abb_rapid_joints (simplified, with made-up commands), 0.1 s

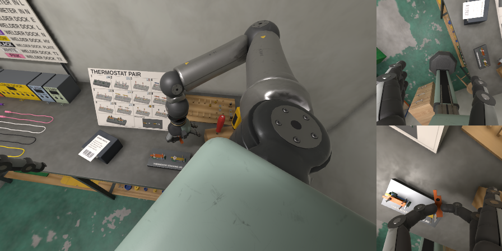R joints 99 70 -116 135 -77 -16 -91, 361 -336 92, 7 -8 -99, -43 -90 5, 5, tips 0 -13 129, 23 94 136, 0 10 131, -23 87 141. L joints 147 28 -111 121 -71 46 -88, 398 102 402, 0 0 -100, 0 -100 0, 126, tips 0 76 145, 23 -74 147, 0 -74 147, -23 -74 147. Torso joints 776. Base. Head -52 52. Camera 100 -60 675, 38 -48 -79, -79 -62 0
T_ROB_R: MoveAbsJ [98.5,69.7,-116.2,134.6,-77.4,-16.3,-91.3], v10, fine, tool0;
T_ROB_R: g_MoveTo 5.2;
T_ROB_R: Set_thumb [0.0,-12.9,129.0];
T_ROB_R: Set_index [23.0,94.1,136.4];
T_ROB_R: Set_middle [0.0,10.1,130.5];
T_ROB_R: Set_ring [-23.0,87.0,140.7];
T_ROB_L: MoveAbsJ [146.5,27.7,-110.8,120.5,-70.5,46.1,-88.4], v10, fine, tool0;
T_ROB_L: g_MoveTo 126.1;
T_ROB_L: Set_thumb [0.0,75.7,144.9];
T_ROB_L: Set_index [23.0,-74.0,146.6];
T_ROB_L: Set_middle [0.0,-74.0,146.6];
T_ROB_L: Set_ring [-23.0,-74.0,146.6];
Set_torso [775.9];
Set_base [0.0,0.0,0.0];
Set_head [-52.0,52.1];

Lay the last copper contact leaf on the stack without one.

T_ROB_R: MoveAbsJ [96.7,68.2,-115.5,139.7,-76.3,-19.6,-108.8], v300, fine, tool0;
T_ROB_R: g_MoveTo 0.0;
T_ROB_R: Set_thumb [0.0,-10.0,127.3];
T_ROB_R: Set_index [23.0,93.9,136.7];
T_ROB_R: Set_middle [0.0,5.2,128.0];
T_ROB_R: Set_ring [-23.0,86.9,140.8];
Set_base [0.2,0.2,0.0];
